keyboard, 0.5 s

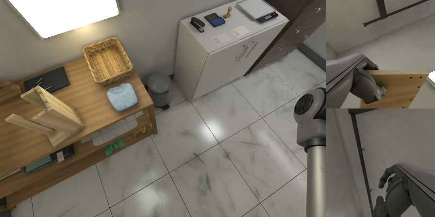R 387 -125 193, 30 -16 94, -16 -98 -11, 8, tips 15 30 108, 22 62 110, 5 43 74, -11 40 66, -27 38 59. L -760 449 180, -19 -2 98, -2 100 2, 8, tips 15 -36 124, 22 -60 125, 5 -59 125, -12 -58 121, -30 -59 109. Base. Head 0 66. Camera 1570, 0 91 41, 100 0 0

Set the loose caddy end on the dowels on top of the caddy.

R> a28 f117 w50 k15 q4 j3 x1 L> d56 f7 i2 e7 j2 x8 little -1 -1 0
